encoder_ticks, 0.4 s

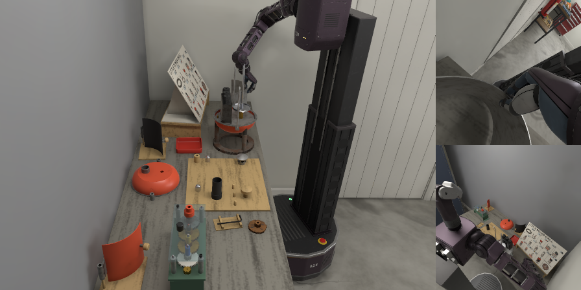R joints -12 70 -36 101 71 -70 -146, 186 -375 152, 21 -5 -98, -95 24 -21, 0, tips 15 34 104, 18 44 106, 3 41 105, -10 37 101, -23 40 91. Torso joints 921. Base. Camera 964 1400 983, -28 -80 -52, -95 31 3
1909,2841,1637,3193,2851,1253,391,0,15,34,104,18,44,106,3,41,105,-10,37,101,-23,40,91,921,0,0,2048

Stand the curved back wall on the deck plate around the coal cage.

1896,2872,1645,3228,2863,1260,410,0,19,71,77,15,19,91,4,30,97,-9,35,100,-23,40,91,922,0,0,2048
